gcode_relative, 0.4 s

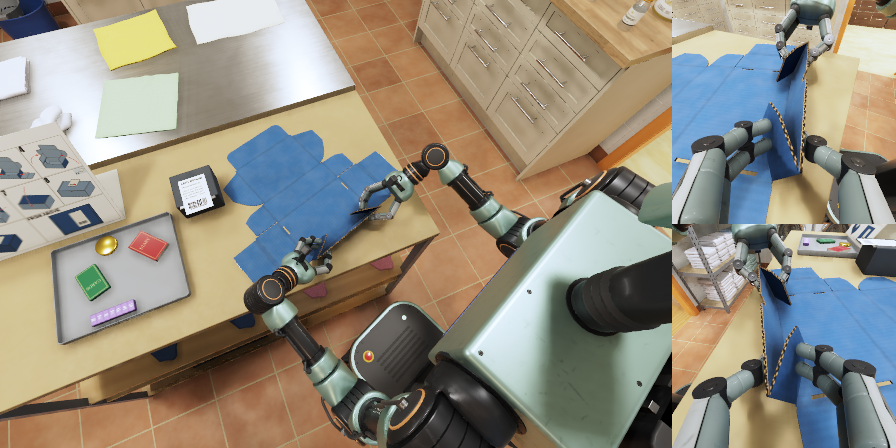R 448 -93 933, 18 81 -56, 98 -18 6, 22, tips 0 -19 144, 12 21 145, -12 20 146. L 455 84 933, 11 -82 -56, -99 -9 -6, 23, tips 0 19 144, 12 -21 145, -12 -20 146. Base. Camera 223 277 1780, 28 -30 -91, -69 -72 2

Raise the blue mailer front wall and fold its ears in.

T1 G91 G1 X-15.5 Y-2.7 Z0.3 A0.0 B0.0 C0.0 S5.9
T1 M100 (thumb) 0.0 3.5 -1.4
T1 M100 (index) 0.0 -4.1 -0.8
T1 M100 (middle) 0.0 -3.8 -1.7
T2 G91 G1 X-16.0 Y-1.9 Z0.7 A0.0 B0.0 C0.0 S0.0
T2 M100 (thumb) 0.0 -5.2 -1.6
T2 M100 (index) 0.0 4.6 -0.9
T2 M100 (middle) 0.0 5.2 -1.2
